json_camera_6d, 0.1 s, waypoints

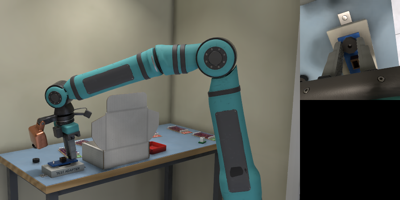R -283 194 1459, 12 96 27, 59 15 -79, 23. Camera 498, 2 -99 -17
{"arm": {"position": [-0.283, 0.194, 1.459], "rotation": [0.798, -0.254, 0.547, 0.591, 0.145, -0.794], "gripper": 0.023}}

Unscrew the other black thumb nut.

{"arm": {"position": [-0.281, 0.194, 1.460], "rotation": [0.211, -0.327, 0.921, 0.977, 0.051, -0.206], "gripper": 0.000}}
